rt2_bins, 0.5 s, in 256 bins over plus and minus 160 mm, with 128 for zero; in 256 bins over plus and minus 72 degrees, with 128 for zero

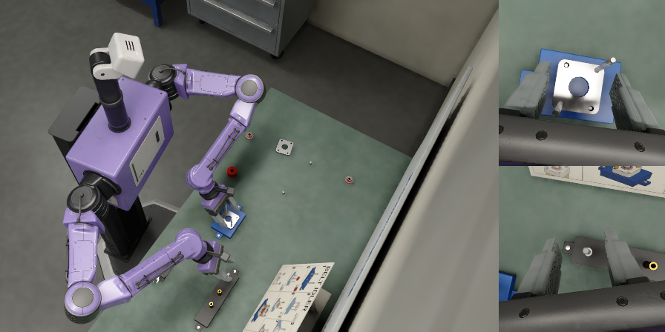R 492 -194 136, 56 12 -82, 21 -98 0, 49. L 406 12 57, 56 -9 -82, -15 -99 0, 68. Base. Camera 706 -690 1775, -16 47 -87, 92 38 4

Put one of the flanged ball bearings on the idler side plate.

0 128 128 128 128 128 128 122 150 150 174 128 128 130 79 128 128 128
